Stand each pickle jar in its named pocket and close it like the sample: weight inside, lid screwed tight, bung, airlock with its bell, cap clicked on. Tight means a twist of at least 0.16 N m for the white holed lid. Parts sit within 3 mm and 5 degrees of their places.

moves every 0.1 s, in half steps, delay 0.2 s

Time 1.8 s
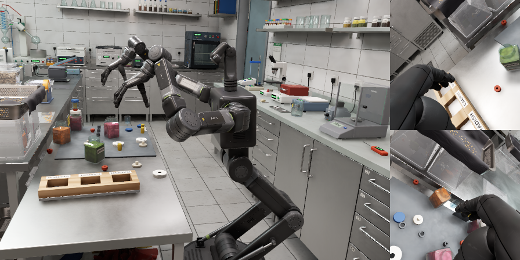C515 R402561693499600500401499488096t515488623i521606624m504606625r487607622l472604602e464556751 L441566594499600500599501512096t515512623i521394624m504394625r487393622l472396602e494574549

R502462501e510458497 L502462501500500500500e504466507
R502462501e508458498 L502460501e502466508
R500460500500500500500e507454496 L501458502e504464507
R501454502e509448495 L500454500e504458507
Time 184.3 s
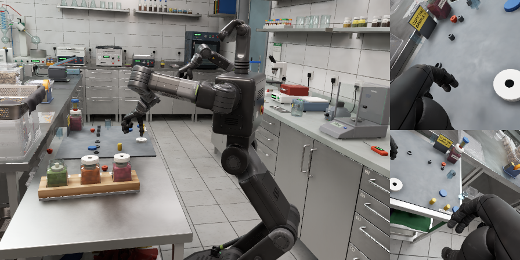C515 R490568751500600500401500512030t515525625i524569626m506569625r490540566l479539560e581554771 L428623689500600500589500454078t515500625i524407626m506406625r490460566l479461560e449543605

hold
hold
hold
hold
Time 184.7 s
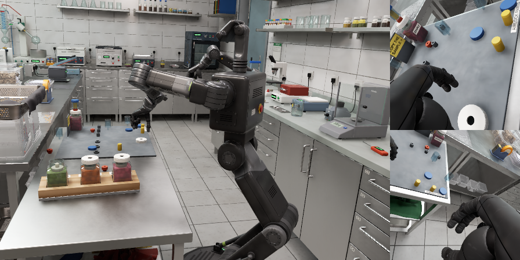C515 R501569766500600499402500522030t515525625i524569626m506569625r490540566l479539560e593554775 L433623710500600499584500445078t515500625i524407626m506406625r490460566l479461560e445543622

hold
hold
hold
hold
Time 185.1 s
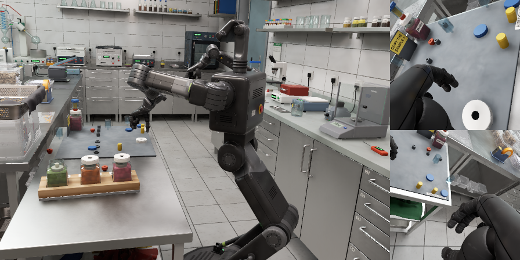C515 R500568763500600500402500522030t515525625i524569626m506569625r490540566l479539560e592554775 L433623707500600500584500445078t515500625i524407626m506406625r490460566l479461560e446543621

hold
hold
hold
L504524493
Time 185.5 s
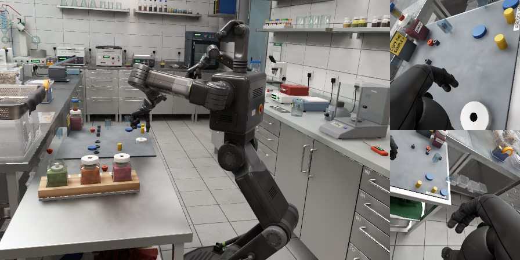C515 R500568764500600500402500522030t515525625i524569626m506569625r490540566l479539560e592554775 L433623708500600500584500445078t515500625i524407626m506406625r490460566l479461560e446543621

L507546488e491552490
L504542486
L500516492502502499500
hold
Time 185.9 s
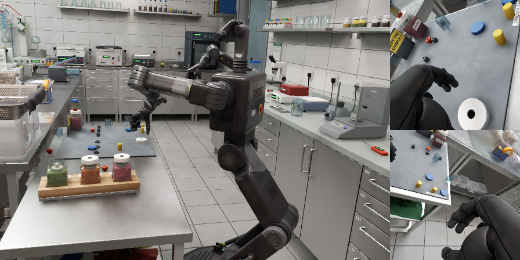C515 R500568764500600500402500522030t515525625i524569626m506569625r490540566l479539560e592554775 L433626707500600499584500445078t515500625i524407626m506406625r490460566l479461560e445547620

hold
hold
hold
L502512499500498500500
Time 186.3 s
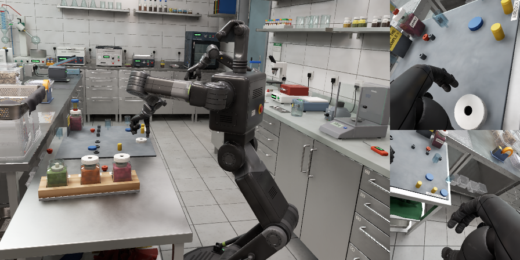C515 R500568764500600500402500522030t515525625i524569626m506569625r490540566l479539560e592554775 L433630706500600500583500445078t515500625i524407626m506406625r490460566l479461560e444550619

L502526501
L504534499
L502530499
L501526498
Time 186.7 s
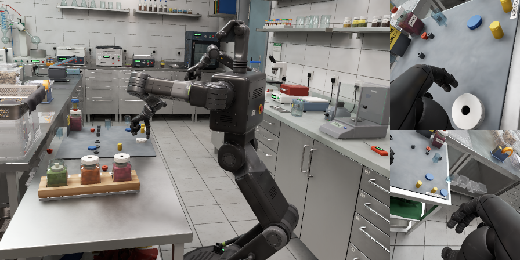C515 R500568764500600500402500522030t515525625i524569626m506569625r490540566l479539560e592554775 L434632706500600500584500445078t515500625i524407626m506406625r490460566l479461560e444552620

L501520498
L501512496
L501504498
hold
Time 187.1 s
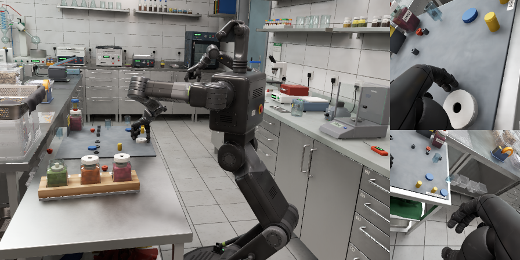C515 R500568764500600500402500522030t515525625i524569626m506569625r490540566l479539560e592554775 L434638707500600500584500445078t515500625i524407626m506406625r490460566l479461560e445556621

hold
L501500496t500496500i500503500m500505501
L501498496
Lt500496500i500503500m500505500
Lt500496500i500503500m500505500
L501500498t500496500i500503500m500505500
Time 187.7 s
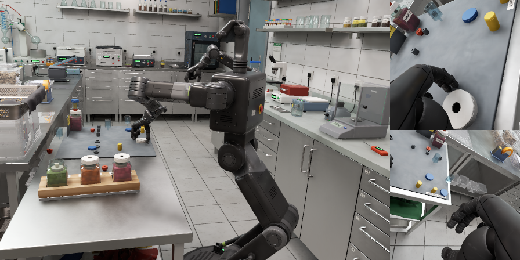C515 R500568764500600500402500522030t515525625i524569626m506569625r490540566l479539560e592554775 L434638707500600500584501445073t515497625i524409626m506408625r490460566l479461560e445556621

Lt500496500i500503500m500505500
Lt500496500i500503500m500505500
Lt500496500i500503500m500505500
Lt500496500i500504500m500505500
Lt500496500m500505500
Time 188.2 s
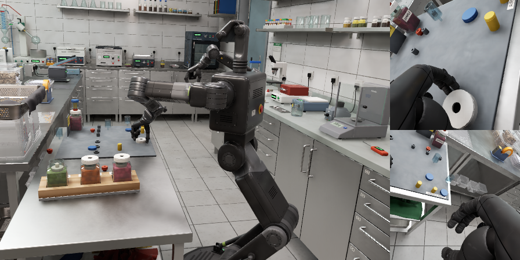C515 R500568764500600500402500522030t515525625i524569626m506569625r490540566l479539560e592554775 L434638707500600500584500445063t515492625i524414626m506415625r490460566l479461560e445556621

Lt500496500i500504500m500505500
Lt500501500i500504500m501500500
Li500505500m500499500
Li500505500
L501496498i500505500
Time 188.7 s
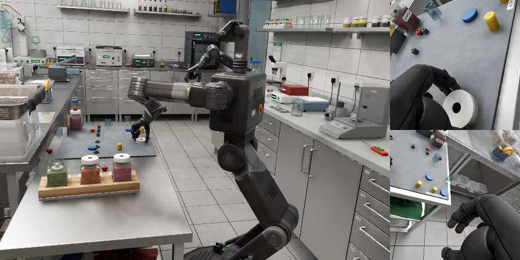C515 R500568764500600500402500522030t515525625i524569626m506569625r490540566l479539560e592554775 L434638707500600500584500445056t515489625i524418626m506419625r490460566l479461560e445556621

L501490498t500496500i500501500m500502500
L501482498t500487499i499504499m500506499r500500498l500500498
L499474496t501479498i499507499m500509499r500500497e501480502
L499466498t501479497i499510498m500509498r500500497l501500497
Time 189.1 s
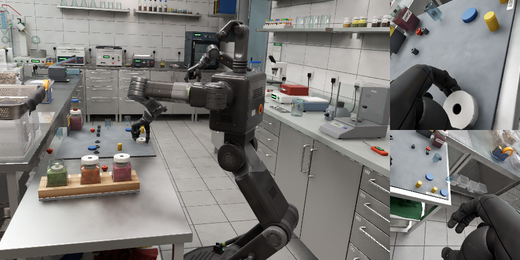C515 R500568764500600500402500522030t515525625i524569626m506569625r490540566l479539560e592554775 L434638707500600500584500445057t515491625i524421626m506418625r490460566l479461560e444556621

L499462498t502479497i499512498m500511498r500500497
L501474498r500500497l501500497
L501486498r500500497
Lt501479497r500500497l500500498
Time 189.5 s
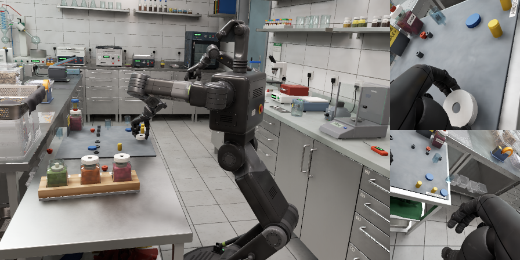C515 R500568764500600500402500522030t515525625i524569626m506569625r490540566l479539560e592554775 L434632707500600500584500445052t515487624i524420625m506420625r490460563l479461557e444552620

Lr500500497l500500498
hold
L497494484500496500500r500499498l500499498
L489484457500486500500
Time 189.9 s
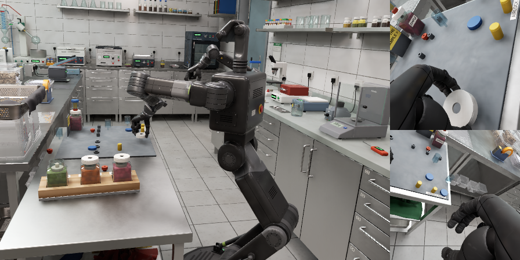C515 R500568764500600500402500522030t515525625i524569626m506569625r490540566l479539560e592554775 L434631707500600500584500445052t515488625i524421625m506421625r490460559l479461554e444551620

L478474429500476500500e490474453
L472468408500466500500r499499499l500499499
L468464397498462501500
L469464392498462501500
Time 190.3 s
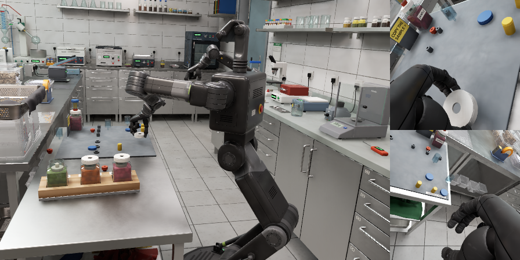C515 R500568764500600500402500522030t515525625i524569626m506569625r490540566l479539560e592554775 L432628700500600500588500453052t515488625i524421625m506421625r491459557l479460552e443549615

L467464393498462501500r500499499l500499499e497474430
L467466391498460501500e502470430
L467468391498460501500
L468470390498460499500
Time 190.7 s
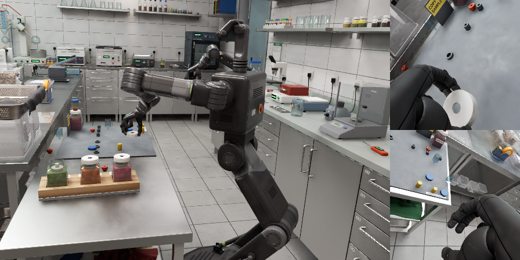C515 R500568764500600500402500522030t515525625i524569626m506569625r490540566l479539560e593554775 L425622680500600500597500477052t515488625i524421625m506421625r490458556l478458551e441544600

L468470390498460499500
L467472391498460501500e513484427
L466474389498460501500e516486430
L467474391498460499500e519490431
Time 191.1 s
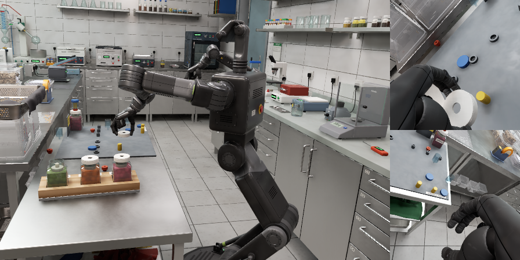C515 R500568764500600500402500522030t515525625i524569626m506569625r490540566l479539560e592554775 L418616659500600499600500504052t515488625i524421625m506421625r490458556l478458551e443540585

L467476391498460499500e521496431
L467476391498460501500e523498432
L467478391498460501500e524500436
L467480391498460499500e524504442
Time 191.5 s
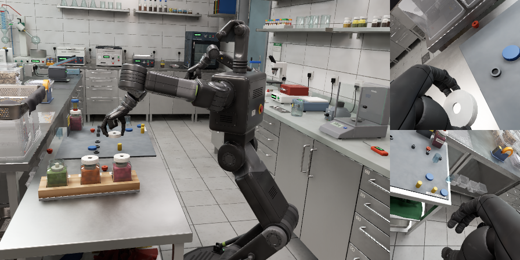C515 R500568764500600500402500522030t515525625i524569626m506569625r490540566l479539560e592554775 L412611640501600498596500527052t515488625i524421625m506421625r490458556l478458551e446539571

L467480391498460499500e525504446
L467482393500460500500e527502450
L467484393500460500500
L467484391498460499500
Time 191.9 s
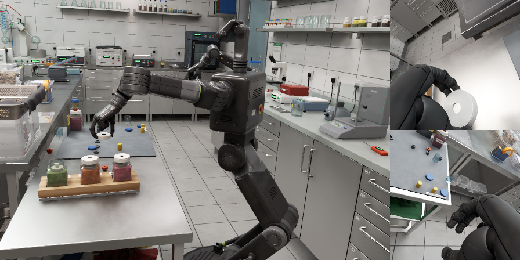C515 R500568764500600500402500522030t515525625i524569626m506569625r490540566l479539560e593554775 L405607616502600497583500556052t515488625i524421625m506421625r490458556l478458551e451539559

L467486391498460499500
L467488391498460501500
L467490393498460501500e516506476
L465490394498460501500e513504481
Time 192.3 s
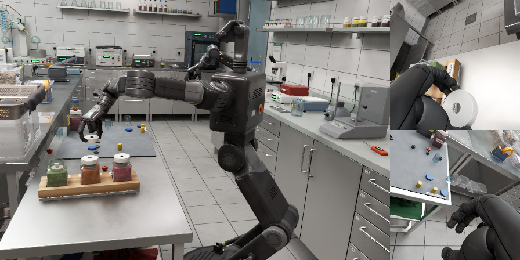C515 R500568764500600500402500522030t515525625i524569626m506569625r490540566l479539560e592554775 L399604597503600498567500574052t515488625i524421625m506421625r490458556l478458551e456541550

L465490394498462499500e507502489
L467492391498460499500e506504492
L469494392500460500500e501502498
L468496395500460500500
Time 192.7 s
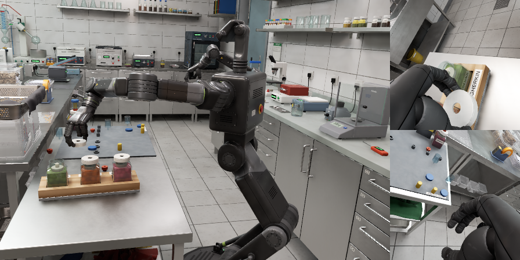C515 R500568764500600500402500522030t515525625i524569626m506569625r490540566l479539560e593554775 L391602573504600498542500591052t515488625i524421625m506421625r490458556l478458551e459542546

L470496401498464501500
L474498416498470501500
L482500441498478501500
L491506471
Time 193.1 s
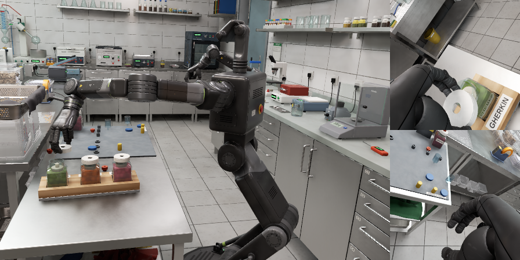C515 R500568764500600500402500522030t515525625i524569626m506569625r490540566l479539560e593554775 L385602554505600499519500598052t515488625i524421625m506421625r490458556l478458551e458543546

L498510494
L501512502
L501508502
hold
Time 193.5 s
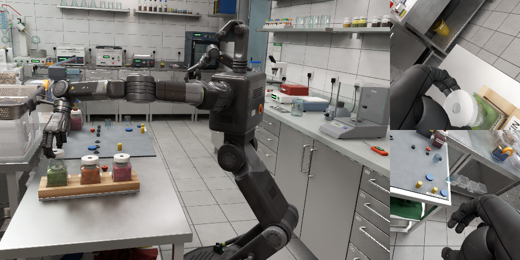C515 R500568764500600500402500522030t515525625i524569626m506569625r490540566l479539560e592554775 L382603544505600499506500600052t515488625i524421625m506421625r490458556l478458551e456544548

hold
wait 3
L503496503
hold
hold
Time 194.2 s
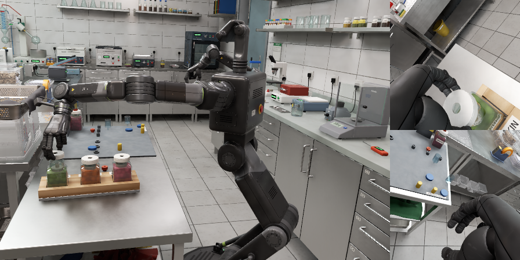C515 R500568764500600500402500522030t515525625i524569626m506569625r490540566l479539560e592554775 L381604544505600499507501600052t515488625i524421625m506421625r490458556l478458551e456545548

hold
L499506498500498492500
L499512496499498484500
L497514497499500482500
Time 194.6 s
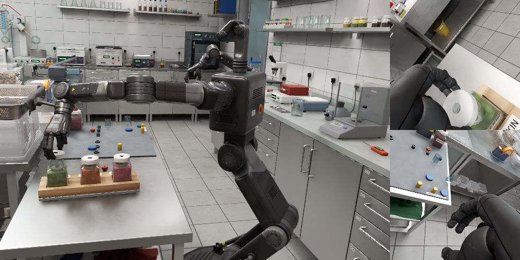C515 R500568764500600500402500522030t515525625i524569626m506569625r490540566l479539560e592554775 L382604545505600499507501600052t515488625i524421625m506421625r490458556l478458551e456545548

L498510499500502485500
L500506500500500492500
L504502501499500496500
L506498500
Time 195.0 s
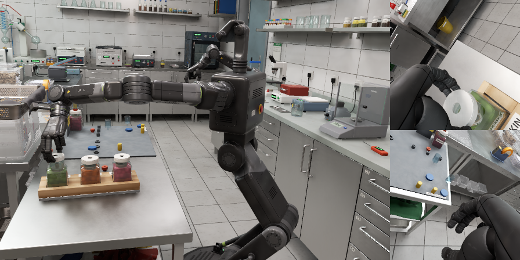C515 R500568764500600500402500522030t515525625i524569626m506569625r490540566l479539560e592554775 L381607544515599499506500600052t515488625i524421625m506421625r490458556l478458551e452546554

L506498500
L506498500499500504500
L504500501500500508500
L506500500502500512500
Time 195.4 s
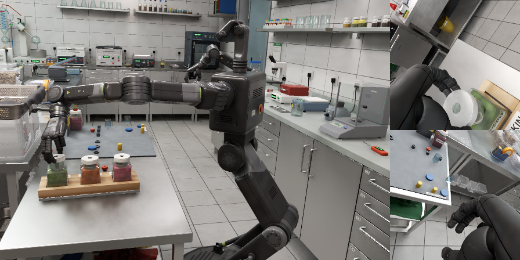C515 R500568764500600500402500522030t515525625i524569626m506569625r490540566l479539560e592554775 L382608544517598498506501600052t515488625i524421625m506421625r490458556l478458551e452546554

L506502500502500514500
L504502501502500514500
L502502499501500510500
L502504499500500506500
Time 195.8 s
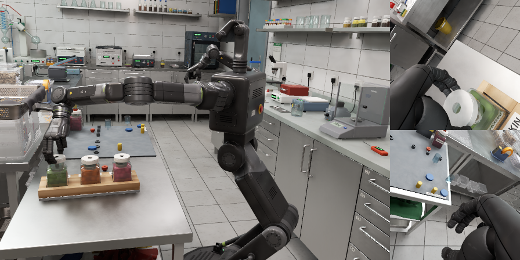C515 R500568764500600500402500522030t515525625i524569626m506569625r490540566l479539560e592554775 L382608544510599499506500600052t516488625i524421625m506421625r490458556l478458551e455546550

L501506502
hold
hold
Lt502474495i498514499m500513497r500499500l500500501
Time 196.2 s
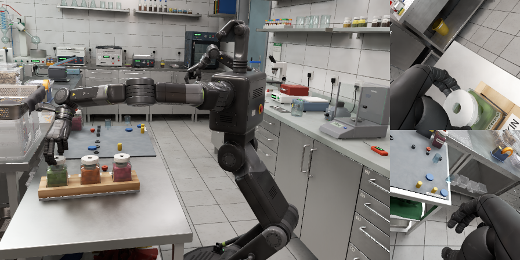C515 R500568764500600500402500522030t515525625i524569626m506569625r490540566l479539560e592554775 L382609544505600499506500600052t515488625i524421625m506421625r490458556l478458551e456547548

Lt504460488i498521496m499520494
L502502499500506500500t504454485i498525495m499523493
L502502499502540499500t505453484i497527494m500524492
L500502500504576499500i497527494m500524492l501500500
L502502499506598498500t504453483
L502502499506604498500
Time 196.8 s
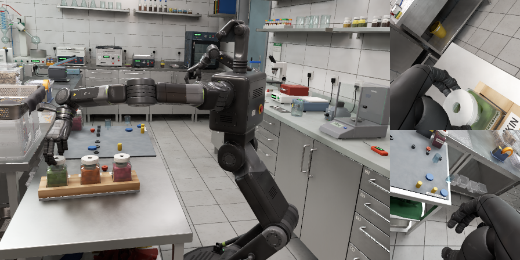C515 R500568764500600500402500522030t515525625i524569626m506569625r490540566l479539560e592554775 L382609544505600499510501600051t515486624i524421625m505421625r490457556l478458551e458547545

L502502501506606498500
L502502501508604498500
L502502501508604498500
L502502501508602498500
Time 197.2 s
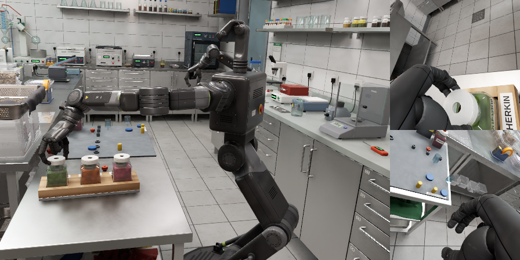C515 R500568763500600500402500522030t515525625i524569626m506569625r490540566l479539560e593554775 L382609544505600498574497567051t516486625i524421625m505421625r490457556l478458551e471551531

L502502501508598498500t503455484i498526494m500523493
L504502501508592498500
L505502503506590498500t502456485i498525494m500522493
L504502501505588496500
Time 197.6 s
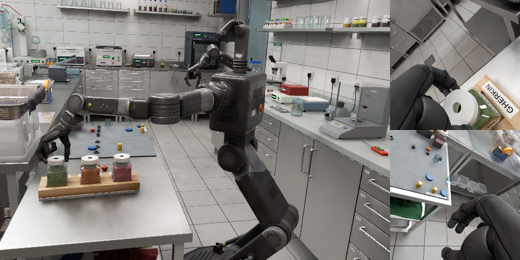C515 R500568763500600500402500522030t515525625i524569626m506569625r490540566l479539560e592554775 L382609544505600499599495513051t516486625i523421625m505422625r490457556l478458551e480555525

L504502501505590494500
L504500501505594494500
L504500501503592497500
L504500501504562499500
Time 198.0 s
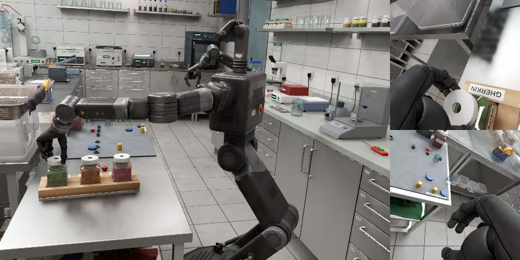C515 R500568763500600500402500522030t515525625i524569626m506569625r490540566l479539560e593554775 L382610544504600499585496448051t515487625i524421625m505422624r490457556l478458551e476554528

L504500501501528498500
hold
hold
hold
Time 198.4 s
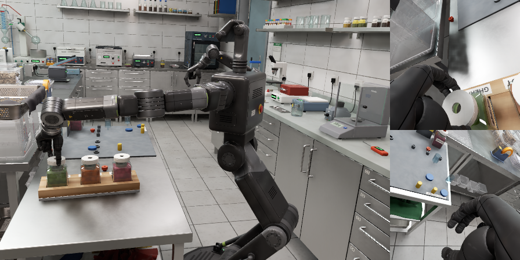C515 R500568764500600500402500522030t515525625i524569626m506569625r490540566l479539560e592554775 L382610544504600500556498417051t514487625i524421625m505422624r490457556l478458551e466554536

Lt502476496i499512499m501511498
Lt501500500i500501500m500501500
Lt500501500i500499500m500499500
Lt500501500i500499500m500499500
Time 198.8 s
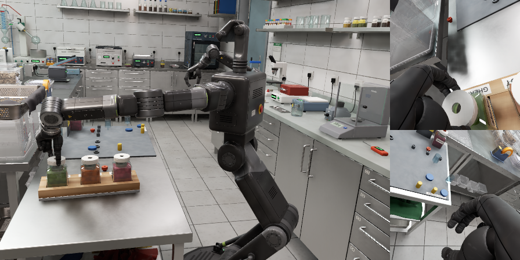C515 R500568763500600500402500522030t515525625i524569626m506569625r490540566l479539560e592554775 L382610544505600500555498417052t514487625i524421625m505421625r490457556l478458551e465554537

Lt500501500i500498500m500499500
Lt500502500i500498500m500499500
L502498501t501508499i500492499m500492500r500502503l500502502
Lt501510499i500487499m501486500r500503504l500501503
Lt501506500i500491500r500502506l500502505
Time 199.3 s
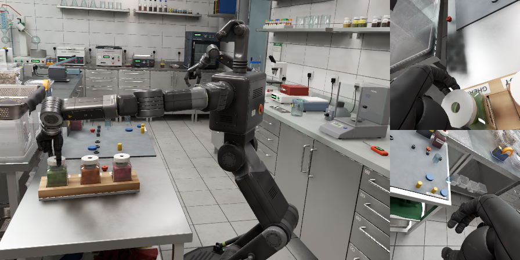C515 R500568763500600500402500522030t515525625i524569626m506569625r490540566l479539560e592554775 L383610544505600500555497417058t514490625i524417625m505418625r490457556l478458551e465554537

Li500498500m501496500r500500504l500501503
Lt500499500i500504500m501503500r500500503
L498498501i500503500m500505500r500500502l500500502
L500498500498480501500t500499500r500500502
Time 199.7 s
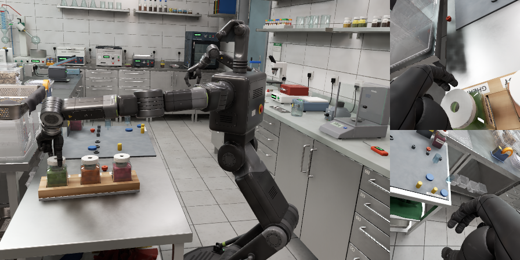C515 R500568763500600500402500522030t515525625i524569626m506569625r490540566l479539560e592554775 L383610544506600499555496417078t515498624i524406625m506405625r490460562l478460556e465554537

L500498500496446501500r500500502
L502496499494420502500r500500502l501500501
L502496501496412501500l501500501
L501496504496412501500
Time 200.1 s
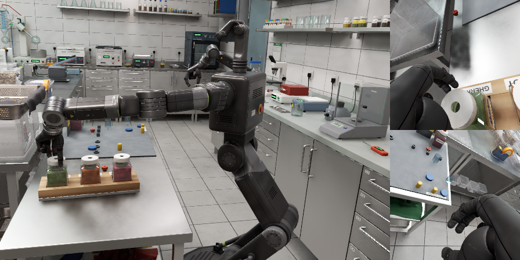C515 R500568764500600500402500522030t515525625i524569626m506569625r490540566l479539560e592554775 L382610544506600499567495426073t515497624i524409625m506409625r490460565l478460558e470553533

L499498504496412501500l500501501
L499496502494412502500
L498498501494410502500
L498498501494404502500
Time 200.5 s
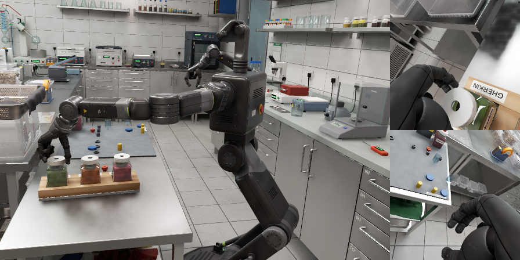C515 R500568763500600500402500522030t515525625i524569626m506569625r490540566l479539560e592554775 L383610544506600499597494477073t515497624i524409625m506410625r490460566l479461559e479555526

L498498501494400502500
Re501500502 L499498502494396502500e450480534
L500498500494396500500
L500498500494394500500
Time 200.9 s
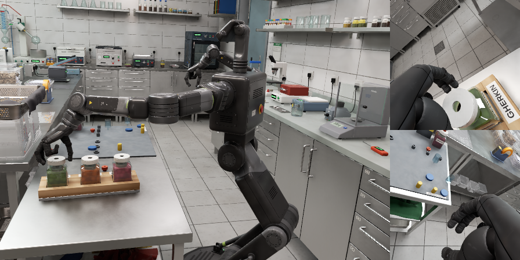C515 R500568763500600500402500522030t515525625i524569626m506569625r490540566l479539560e592554775 L383610544505600500592495539073t515497624i524409625m506410625r490460566l478461559e477555527

Re501500502 L500502500493396498500e425480569
L501500502493396498500
L501496502494412500500
L503498503496448499500
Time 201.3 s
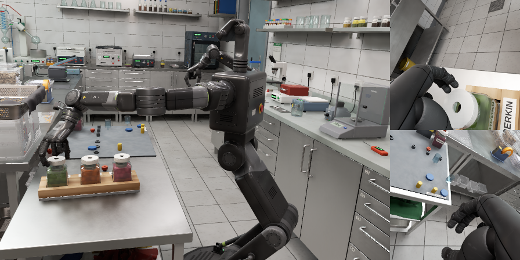C515 R500568763500600500402500522030t515525625i524569626m506569625r490540566l479539560e592554775 L383610544505600500545498589073t515497624i524409625m506410625r490460566l478461559e465551537

hold
hold
hold
L502498499
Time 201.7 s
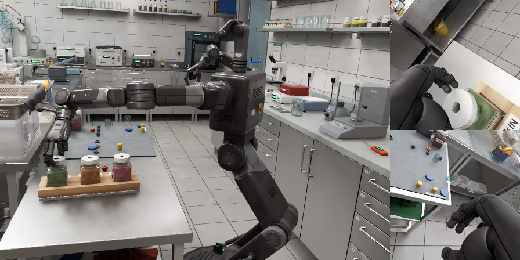C515 R500568764500600500402500522030t515525625i524569626m506569625r490540566l479539560e592554775 L382610544505600499506501600073t515497624i524409625m506410625r490460566l478461559e457550546

Lt500497500i500504500m500502500
Lt500491500i500509500m500508500
Lt500487500i500513500m500512500
Lt500488500i500513500m500512500
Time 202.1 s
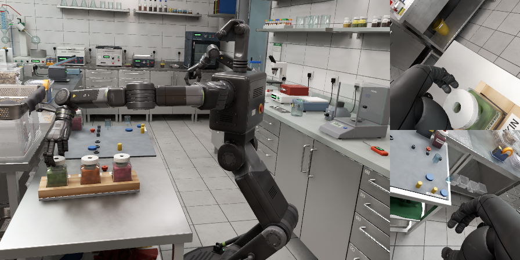C515 R500568764500600500402500522030t515525625i524569626m506569625r490540566l479539560e593554775 L383610544505600499506501600072t515497624i524410625m506410625r490460566l478461559e457550547

Lt500494500i500503500
Lt501485498i499507499m500504499r500500499l500500499
Lt502467493i498515498m500511497r500500497l501500497
Lt504453485i498523495m500519494
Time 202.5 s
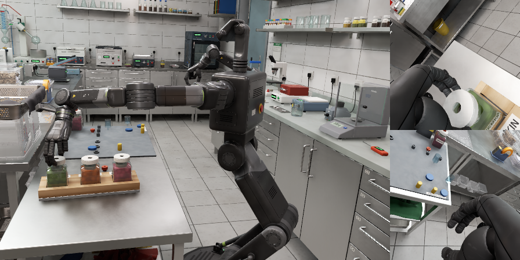C515 R500568763500600500402500522030t515525625i524569626m506569625r490540566l479539560e592554775 L383610544505600499506501600054t515489624i524420625m506420625r490460566l478461559e457550547

L500498500500504500500t504455485r500500497l501499497
L500498500502536499500t505453484i497527494m500523493r500500497
L501498498504574499500t505454484r500500497l500499498
L501498498506598498500r500500497l500500498
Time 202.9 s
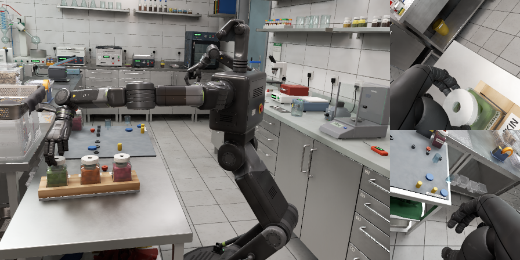C515 R500568764500600500402500522030t515525625i524569626m506569625r490540566l479539560e593554775 L383610544505600499507501600051t514486624i525420625m506420625r490460563l479461556e457550547

L502500499506604500500
L502500501508604500500t505453483r500499497l500499498
L502500501508604498500
L502500501508602498500
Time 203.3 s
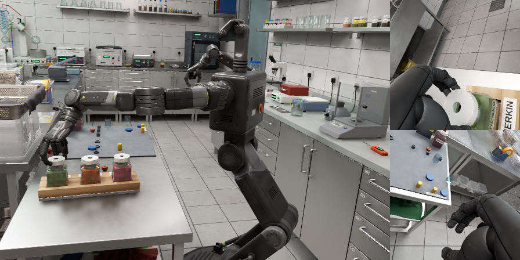C515 R500568764500600500402500522030t515525625i524569626m506569625r490540566l479539560e593554775 L382610544506600499553498585051t515486625i524420625m506421625r490460560l479460554e468552534

L502500501508602498500r499499499l500499499
L502500501508596498500
L504500501506592498500
L504500501506588498500r500499499l500500499
